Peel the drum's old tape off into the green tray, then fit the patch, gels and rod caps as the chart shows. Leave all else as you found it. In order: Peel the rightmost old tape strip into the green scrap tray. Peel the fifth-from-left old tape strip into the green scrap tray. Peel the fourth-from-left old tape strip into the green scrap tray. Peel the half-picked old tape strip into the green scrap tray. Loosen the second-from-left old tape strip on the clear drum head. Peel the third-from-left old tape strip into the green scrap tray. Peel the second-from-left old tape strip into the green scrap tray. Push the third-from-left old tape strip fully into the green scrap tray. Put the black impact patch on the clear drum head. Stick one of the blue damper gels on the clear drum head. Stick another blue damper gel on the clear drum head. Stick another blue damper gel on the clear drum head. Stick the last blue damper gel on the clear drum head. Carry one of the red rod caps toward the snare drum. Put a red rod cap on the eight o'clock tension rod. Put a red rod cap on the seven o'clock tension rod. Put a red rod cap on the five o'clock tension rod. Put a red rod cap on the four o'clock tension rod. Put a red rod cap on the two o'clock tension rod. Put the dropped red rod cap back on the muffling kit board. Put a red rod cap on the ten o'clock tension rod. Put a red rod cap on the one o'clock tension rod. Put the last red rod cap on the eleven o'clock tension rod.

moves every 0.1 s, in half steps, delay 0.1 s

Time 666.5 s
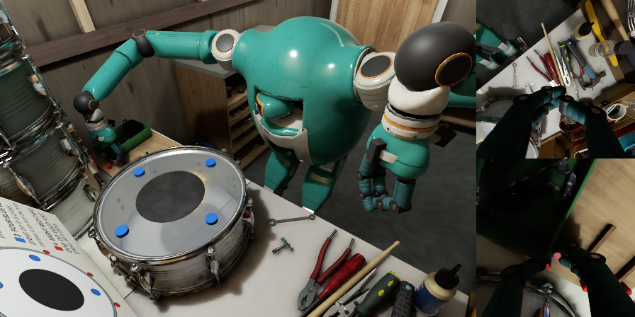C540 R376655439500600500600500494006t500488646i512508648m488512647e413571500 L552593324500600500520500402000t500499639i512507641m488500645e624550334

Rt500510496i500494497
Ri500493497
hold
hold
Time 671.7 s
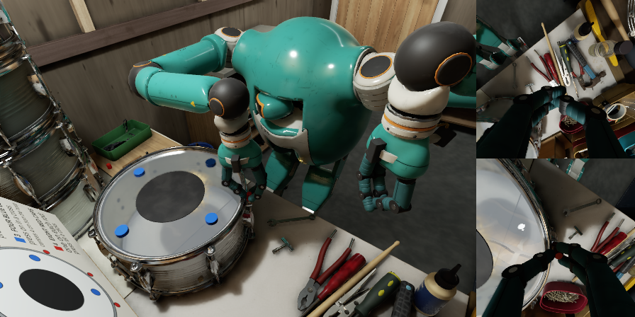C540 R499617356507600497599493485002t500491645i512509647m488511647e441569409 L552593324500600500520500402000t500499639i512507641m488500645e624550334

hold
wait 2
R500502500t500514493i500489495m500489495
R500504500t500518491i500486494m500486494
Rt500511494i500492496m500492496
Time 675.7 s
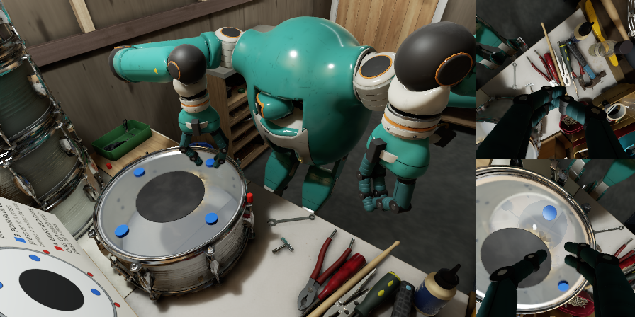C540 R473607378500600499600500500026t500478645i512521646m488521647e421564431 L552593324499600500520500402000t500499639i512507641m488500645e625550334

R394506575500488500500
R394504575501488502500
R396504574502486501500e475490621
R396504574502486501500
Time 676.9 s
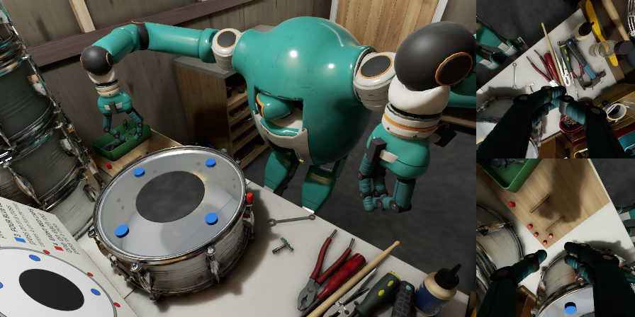C540 R407623420501600500596499528026t500478645i512521646m488521647e411566494 L552593325500600500520500402000t500499639i512507641m488500645e624550334

R494598477
R499574488
R501550496
R501522498
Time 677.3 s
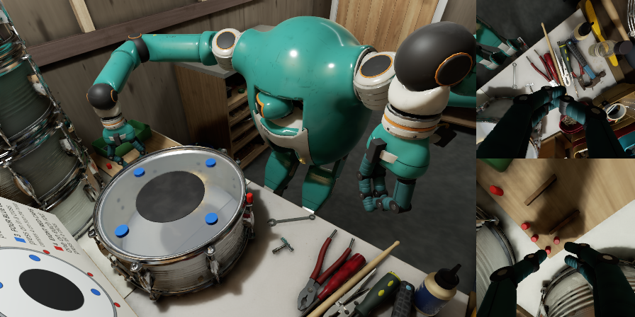C540 R405641416501600500596499528026t500478645i512521646m488521647e410572490 L552593324500600500520500402000t500499639i512507641m488500645e625550334

R502506499
hold
R500500500
hold
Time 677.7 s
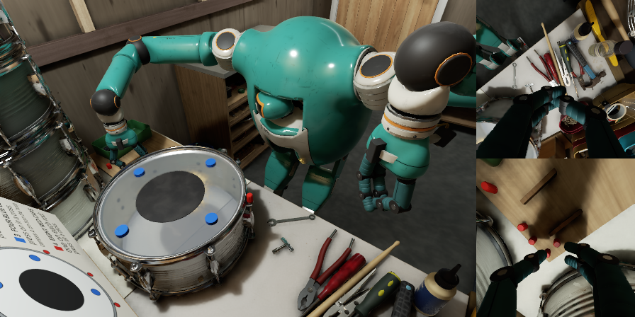C540 R405644416500600500596500528026t500478645i512521646m488521647e410573490 L552593324500600500520500402000t500499639i512507641m488500645e625550334

R500502500
R500512500500494500500
R500522500500490500500
R500528500500490500500
R498528501500490500500
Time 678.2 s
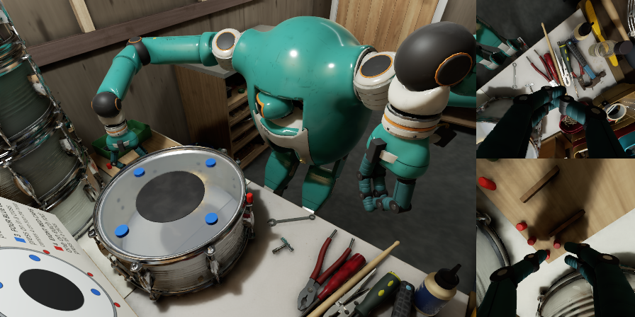C540 R405646416500600500595500532026t500478645i512521646m488521647e410574490 L552593324500600500520500402000t500499639i512507641m488500645e625550334

R498526501
R500526500500498500500
R502524499
R500520500
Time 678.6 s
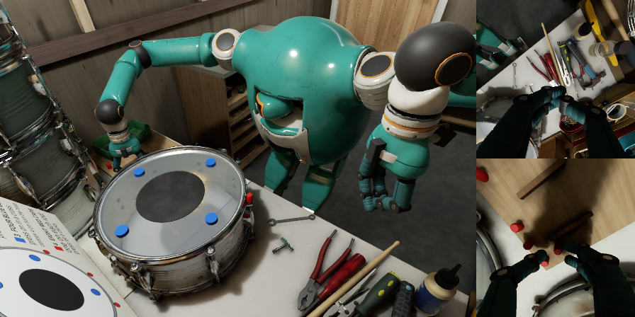C540 R405652416500600500593500536026t500478645i512521646m488521647e410577489 L552593324500600500520500402000t500499639i512507641m488500645e625550334

R498512501
R500504500
hold
hold
hold
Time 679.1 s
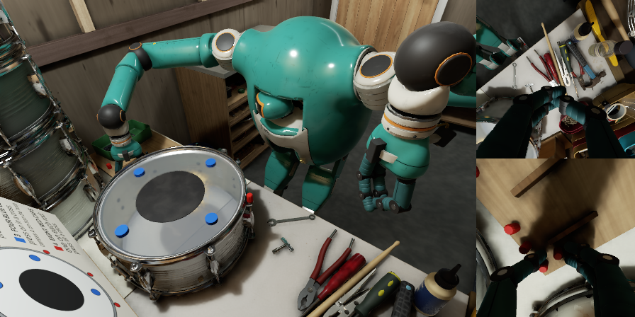C540 R405655416500600500593500536026t500478645i512521646m488521647e410579489 L552593324500600500520500402000t500499639i512507641m488500645e625550334

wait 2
R499500498t500504500i500496500m500495500
R499500496
Rt500504500i500495500m500495500
Rt500504500i500495500m500495500
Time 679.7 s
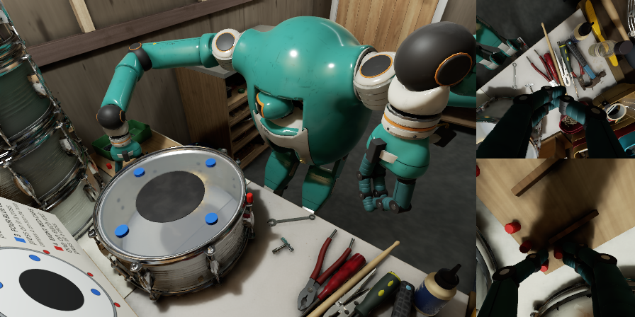C540 R405655415500600500593500536020t500481645i512518646m488517647e410579489 L552593324500600500520500402000t500499639i512507641m488500645e625550334

Rt500504500i500495500m500495500
Rt500504500i500495500m500495500
Rt500504500i500495500m500495500
Rt500504500i500495500m500495500
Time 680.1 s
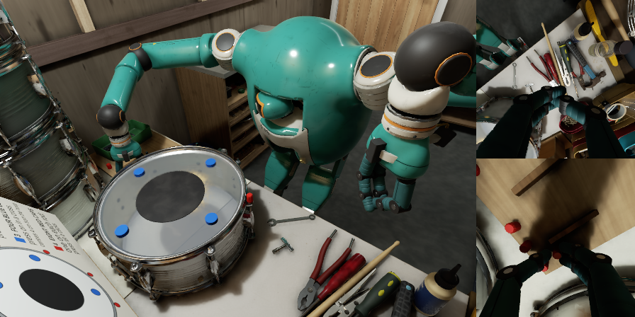C540 R405655415500600500593500536010t500486645i512513646m488512647e410579489 L552593324500600500520500402000t500499639i512507641m488500645e625550334

Rt500502500i500495500m500495500
Rt500499500i500495500m500500499
Ri500494500
Rt500504499i500498499m500497499
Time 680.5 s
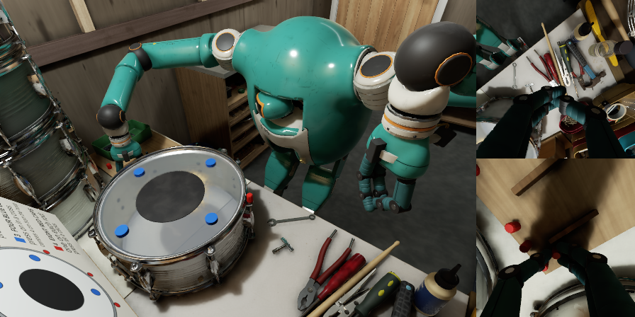C540 R405655415500600500593500536007t500486646i512509647m488510647e410579489 L552593324500600500520500402000t500499639i512507641m488500645e625550334

Rt500509497i500495497m500493498
Rt500508497i500496497
Rt500508497i500495497
Rt500508497m500494498
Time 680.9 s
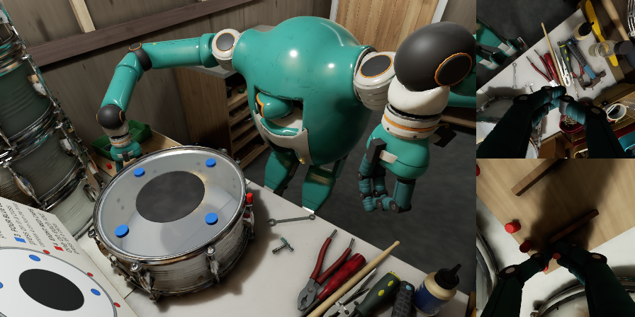C540 R405655415500600500593500536004t500487645i512508647m488508646e410579489 L552593324500600500520500402000t500499639i512507641m488500645e625550334

Ri500494498
R502496499
R502482499m500493498
R500460500
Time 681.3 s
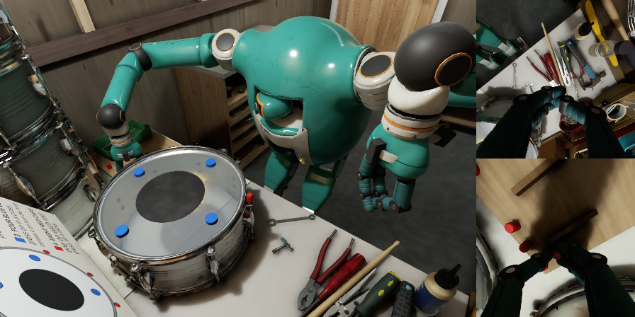C540 R405654415500600500593500536004t500488645i512509647m488508646e410579489 L552593324500600500520500402000t500499639i512507641m488500645e625550334

R499430504t500508497i500493497
R503406510m500494497
R506388521
R511380532t500509496m500493497
